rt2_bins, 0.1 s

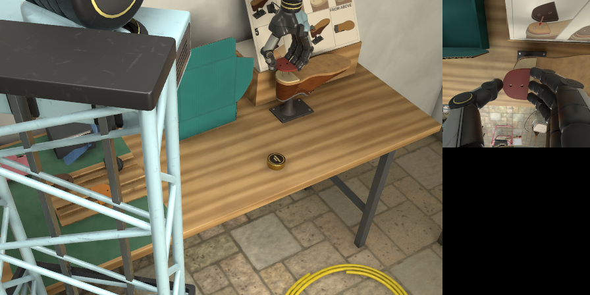R 823 -269 222, -1 1 -100, 61 -79 -2, 51, tips 0 -39 176, 30 35 178, 0 35 178, -30 35 178. Base. Camera -554 -277 1095, 74 10 -67, 16 -99 2

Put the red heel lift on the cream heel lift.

0 132 126 123 128 128 128 194 128 128 128 128 128 128 128 128 128 128 128 128 128 128 128
